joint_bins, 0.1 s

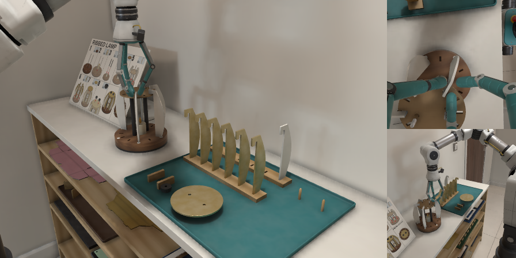R joints 126 7 -118 87 -55 72 99, 480 106 191, 2 0 -100, -84 54 -2, 16, tips 0 -15 200, 13 7 199, -12 7 199. Torso joints 340. Base. Camera 59 -778 478, 54 75 -39, 81 -58 -1

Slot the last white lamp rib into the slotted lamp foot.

128 131 129 127 127 131 119 24 128 128 128 128 128 128 128 128 128 128 128 128 128
